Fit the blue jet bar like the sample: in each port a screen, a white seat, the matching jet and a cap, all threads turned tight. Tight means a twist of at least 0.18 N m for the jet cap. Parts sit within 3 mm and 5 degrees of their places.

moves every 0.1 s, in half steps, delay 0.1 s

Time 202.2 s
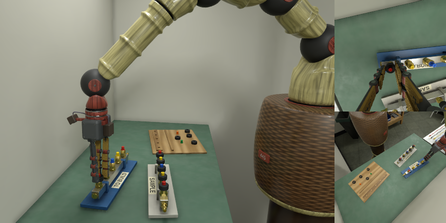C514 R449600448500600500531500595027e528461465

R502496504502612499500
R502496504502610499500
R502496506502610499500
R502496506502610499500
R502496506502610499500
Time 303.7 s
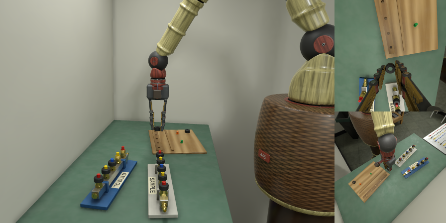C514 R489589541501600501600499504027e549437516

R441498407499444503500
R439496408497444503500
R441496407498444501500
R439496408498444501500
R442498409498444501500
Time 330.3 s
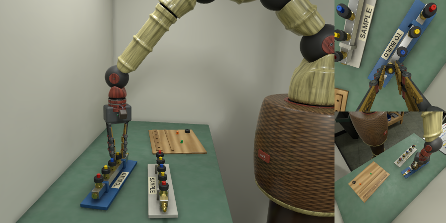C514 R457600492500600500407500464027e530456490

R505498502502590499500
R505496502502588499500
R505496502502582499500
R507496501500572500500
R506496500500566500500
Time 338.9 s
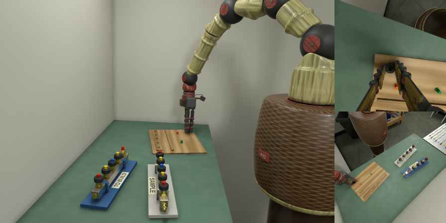C514 R530614623500600499529499404027e570464567

R482416462500464500500
R469420446499456498500
R459436430499452498500
R452452420499450498500
R451464416497452499500
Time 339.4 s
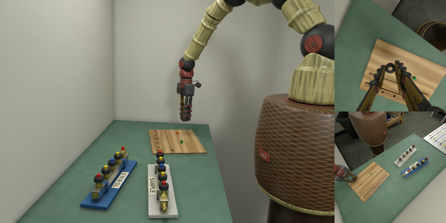C514 R523595611500600501557501418027e568448556

R449474413498452501500
R449480411498452501500
R447486411498452501500
R447492411498452501500
R446496410498452501500
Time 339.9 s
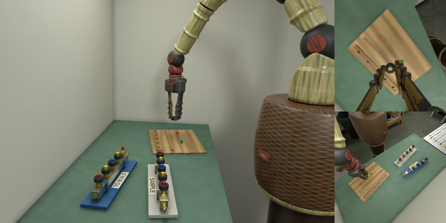C514 R509588588500600501588500452027e561440542

R448498409498452501500
R449496411498452501500
R449496411498452501500
R446496410499452503500
R446496410499452503500
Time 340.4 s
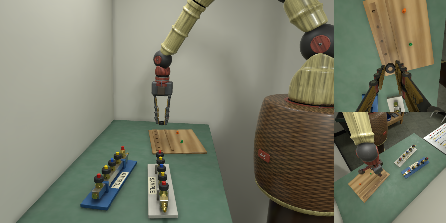C514 R494588563501600501600499496027e553440529

R449496411498452501500
R449496411498452501500
R447498411498454501500
R446496410498454501500
R446496410498452501500
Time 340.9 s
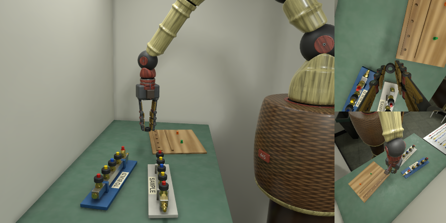C514 R479589539501600501592499540027e545441515

R447496411499452503500
R450498414499452503500
R454498417498452501500
R461504430498452501500
R467510446498454501500
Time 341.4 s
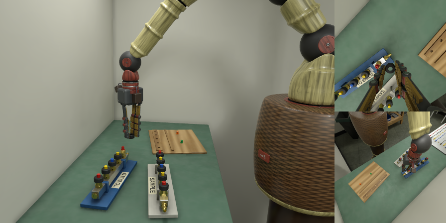C514 R464589515501600501565499576027e537445502

R483518468498464501500
R495518487499474503500
R503510497499486503500
hold
hold
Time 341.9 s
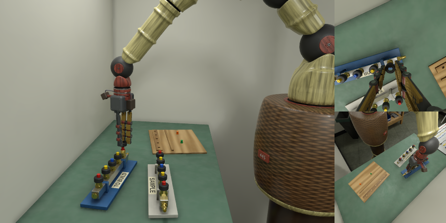C514 R459593508500600500539500592027e534450498

hold
hold
R501496497
hold
hold
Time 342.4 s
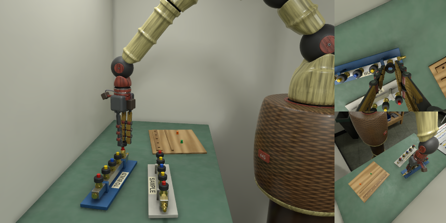C514 R459593507500600500540500592027e534450498

R502498499
R502502499
R502512499
R502520499
R504520498
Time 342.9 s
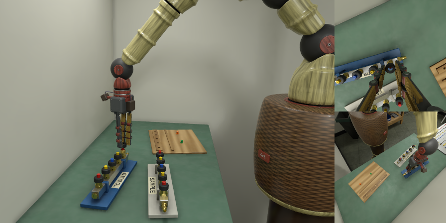C514 R459595508500600500540500592027e533451498

R504512498
R504508498
R504506498
hold
hold
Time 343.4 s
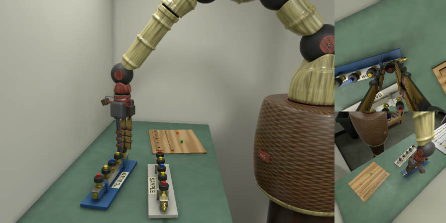C514 R459599508500600500540500592027e532454498

hold
hold
R502498499500546500500
R502498499500592500500
R502498499500608500500
R503498501502610499500
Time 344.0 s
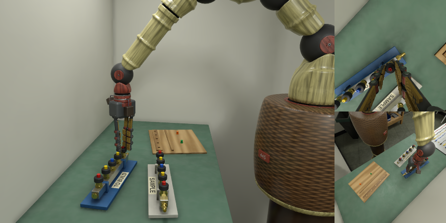C514 R459599508500600500574500567027e532455498

R503498501502610499500
R503498501502610499500
R503498501502610499500
R503498501502610499500
R503498501500610500500
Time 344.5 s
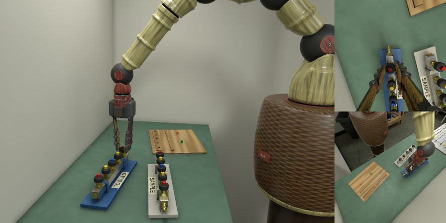C514 R459599508500600500596500471027e532455498

R504498500500610500500
R504498500502610499500
R504498500502610499500
R504498500500610500500
R504498500500610500500
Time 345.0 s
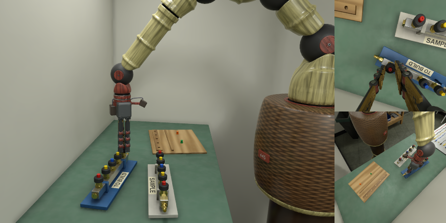C514 R459599508500600500524500403027e532455498

R504498500502610499500
R504498500502610499500
R504498500502610499500
R504498498502610499500
R504498498502610499500
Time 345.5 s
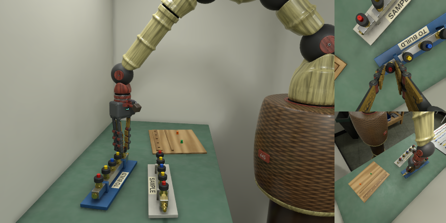C514 R459599508500600500429500429027e532455498

R504498498502610499500
R504498498502610499500
R504498498502610499500
R504498498502608499500
R504498498502610499500
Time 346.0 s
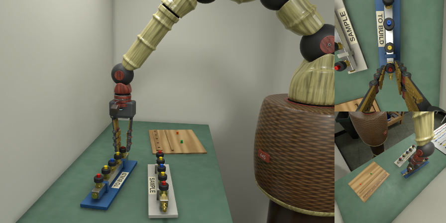C514 R459599508500600500403500524027e532455498

R504498498500610500500
R504498498500610500500
R502498499500610500500
R502498499500602500500
R502498499502564499500
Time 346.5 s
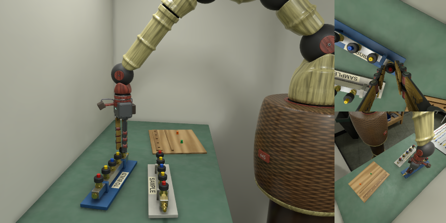C514 R459600508500600500470500595027e532455498

hold
R502498499500504500500
hold
hold
R502498499500498500510
R502498499500498500509
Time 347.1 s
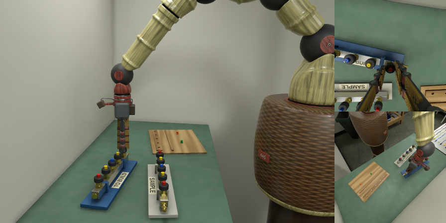C514 R459600508500600500489500599027e532455498

hold
hold
hold
hold
R504494498500492500500
R504494498500454500500
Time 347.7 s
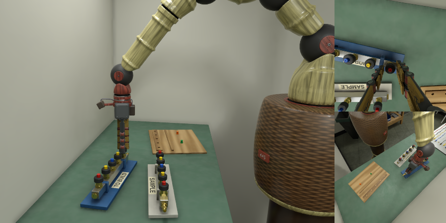C514 R459600508500600500489500599036e532455498

R504496498500414500500
R502496499498394501500
R502496499498390501500
R502496499500390500500
R504496498500390500500
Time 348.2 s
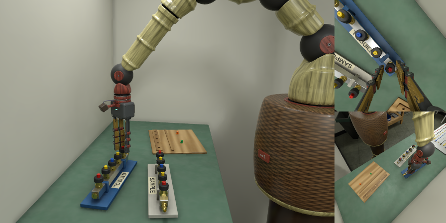C514 R459600508500600500424500565036e532455498

R504496498498390501500
R504496500498392501500
R504496500500392500500
R502496499500390500500
R501496497500390500500
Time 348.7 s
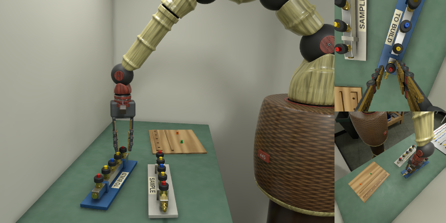C514 R459600508500600500405500469036e532455498

R502496499500390500500
R504496498498390501500
R504496498498390501500
R502496499500392500500
R502496499500392500500
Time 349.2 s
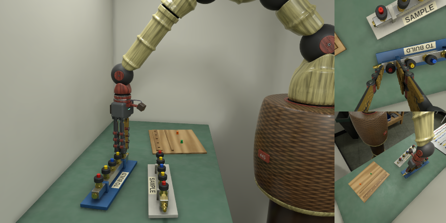C514 R459600508500600500478500403036e532455498

R502496499500390500500
R502496499500390500500
R502496499500390500500
R504496498498390501500
R503496497498390501500
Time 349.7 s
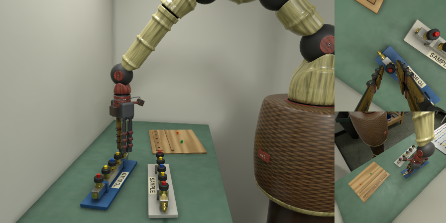C514 R459600508500600500572500430036e532455498

R501496497500390500500
R501496497500390500500
R502496499498392501500
R502496499499392503500
R504496498501390502500
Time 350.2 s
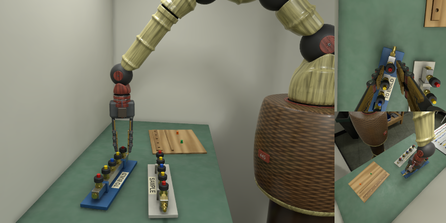C514 R459600508501600500597499526036e531455498

R506496498500390500500
R504496498500398500500
R502496499500436500500
hold
hold
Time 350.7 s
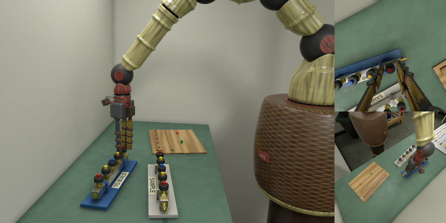C514 R459600508500600500541500591036e532455498

R504496498500500500487
hold
hold
hold
hold
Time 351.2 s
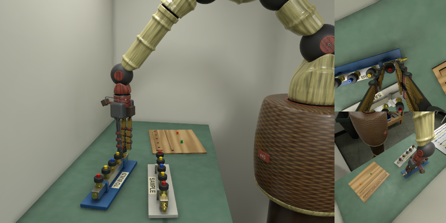C514 R459600508500600500539500592028e532455498

hold
R502496499500508500500
R502496499500546500494
R502496499501586502500
R503496501501606502500
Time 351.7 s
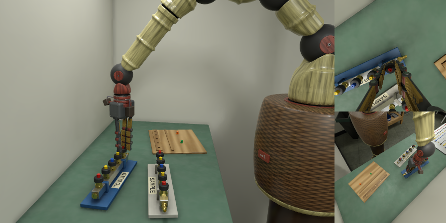C514 R459600508500600500560500580027e532455498

R503496501500610500500
R503496501500610500500
R503496501502610499500
R503496501502610499500
R503496501502608499500
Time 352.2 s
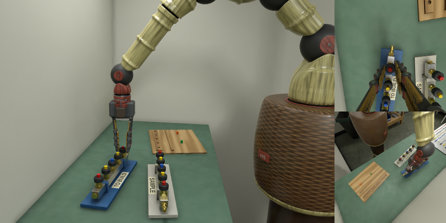C514 R459600508500600500600500490027e532455498

R503496501502608499500
R503496501502610499500
R504496500502610499500
R504496500502610499500
R504496500502610499500
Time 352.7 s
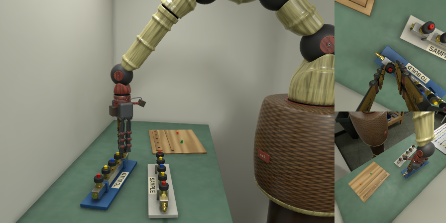C514 R459600508500600500543500410027e532455498

R504496500502610499500
R504496500503610501500
R504496500503610501500
R504496500502608499500
R504496500502608499500
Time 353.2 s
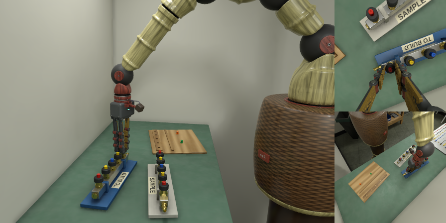C514 R459600508500600500445500416027e532455498

R504496500502610499500
R504496500502610499500
R504496498502610499500
R504496498502610499500
R504496498502610499500
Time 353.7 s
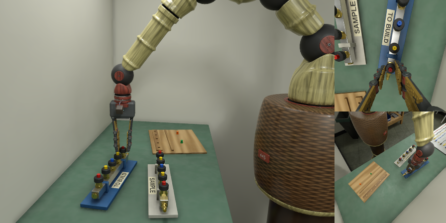C514 R459600508500600500400500504027e532455498

R504496498502610499500
R504496498502610499500
R504496498500610500500
R504496498500608500500
R502496499500602500500
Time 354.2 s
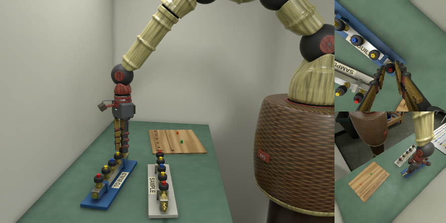C514 R459600508500600500452500588027e532455498

R502496499500564500500
R502496499500524500500
hold
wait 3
R504496498500498500510
R504496498500498500509
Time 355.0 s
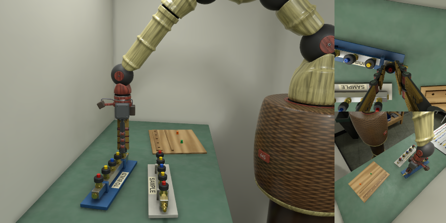C514 R459600508500600500489500599027e532455498

hold
hold
hold
hold
R502496499
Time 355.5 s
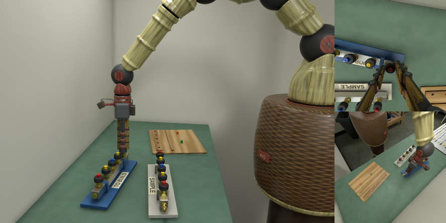C514 R459600508500600500488500599035e532455498

hold
R502496499500476500500
R504496498500432500500
R504496498500402500500
R504496498500392500500
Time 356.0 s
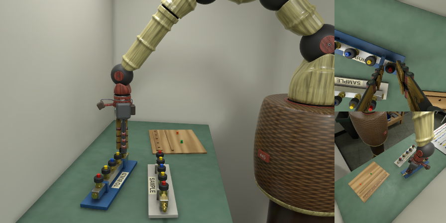C514 R459600508500600500466500594036e532455498

R504496498500390500500
R504496498500390500500
R502496499498390501500
R503496501498392501500
R503496501500392500500
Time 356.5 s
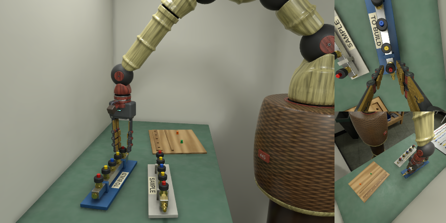C514 R459600508500600500402500519036e532455498

R504496498500390500500
R504496498500390500500
R502496499500390500500
R502498499500390500500
R502498499500392500500
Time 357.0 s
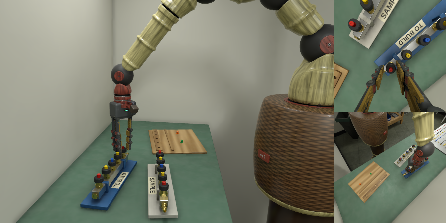C514 R459600508500600500433500426036e532455498

R504496498500392500500
R502494499500390500500
R502496499500390500500
R502496499500390500500
R504496498500390500500
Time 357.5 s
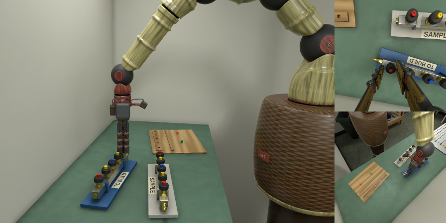C514 R459600508500600500528500404036e532455498

R504496498500390500500
R503496497500392500500
R501496497500392500500
R502496499500390500500
R502496499499390498500
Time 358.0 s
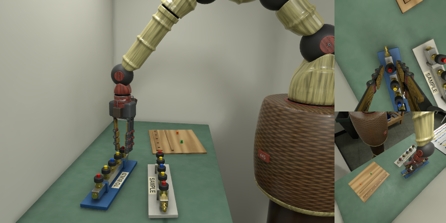C514 R459600508500600500597500474036e532455498

R504496498497390499500
R503496497498390501500
R502496499499392503500
R502496499501392502500
R504496498500416500500
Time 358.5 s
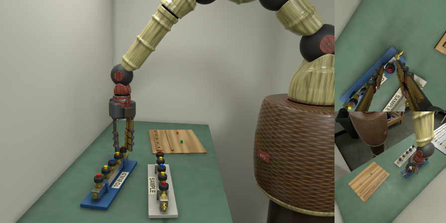C514 R459600508500600500572500570036e532455498

R503496497500458500500
hold
hold
R504496498500500500487
hold
hold
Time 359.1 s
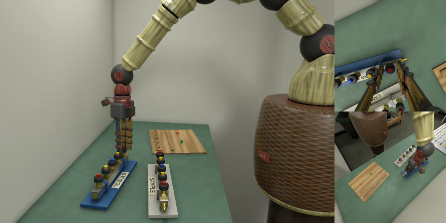C514 R459600508500600500540500592036e532455498

hold
hold
hold
hold
R503496501500500500494
R503496501500526500500
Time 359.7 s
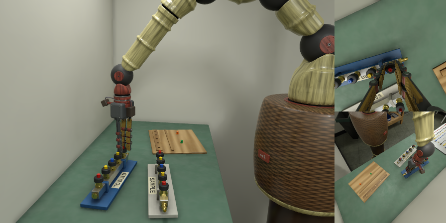C514 R459600508500600500540500592027e532455498

R503496501500570500500
R503496501500600500500
R503496501502608499500
R503496501502610499500
R503496501502610499500
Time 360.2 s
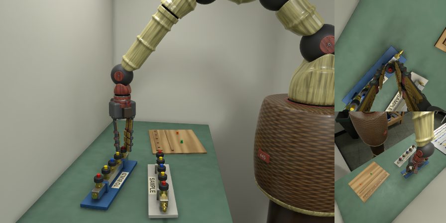C514 R459600508500600500586500550027e532455498

R503496501502610499500
R503496501502612499500
R503496501502612499500
R503496501502610499500
R503496501502610499500
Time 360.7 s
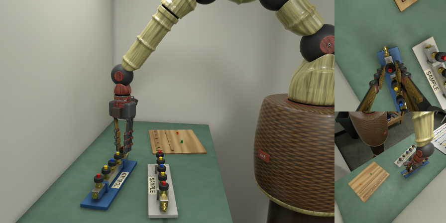C514 R459600508500600500588500452027e532455498

R503496501502612499500
R504496500502612499500
R504496500502610499500
R504496500502610499500
R504496500502612499500
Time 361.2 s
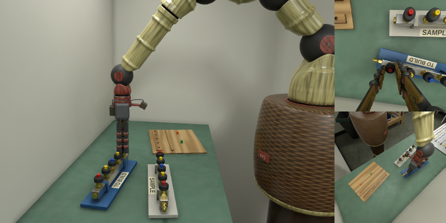C514 R459600508500600500504500400027e532455498

R504496500502612499500
R504496500502610499500
R504496500502610499500
R504496500502610499500
R504496500502612499500
